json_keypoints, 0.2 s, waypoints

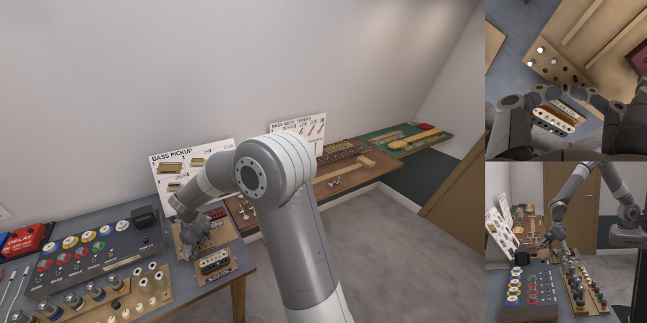R 455 305 21, 3 -2 -100, 88 -47 3, 13, tips 0 -19 158, 30 124 157, 0 17 160, -30 125 157. Base. Camera 28 152 745, 81 -4 -58, -5 -100 0
{"arm": {"points": [451.2, 307.1, 141.2, 440.1, 312.6, 20.7, 469.1, 297.3, 21.8], "thumb": [0.0, -19.2, 158.0], "index": [30.3, 124.2, 157.1], "middle": [0.0, 16.8, 160.2], "ring": [-30.3, 124.6, 157.1]}, "base": [0.0, 0.0, 0.000]}

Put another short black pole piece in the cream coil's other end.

{"arm": {"points": [450.9, 306.7, 141.6, 440.9, 312.0, 21.1, 468.3, 297.5, 22.2], "thumb": [0.0, -17.1, 158.0], "index": [30.3, 124.1, 157.3], "middle": [0.0, 14.9, 160.2], "ring": [-30.3, 123.9, 157.3]}, "base": [0.1, 0.0, 0.000]}
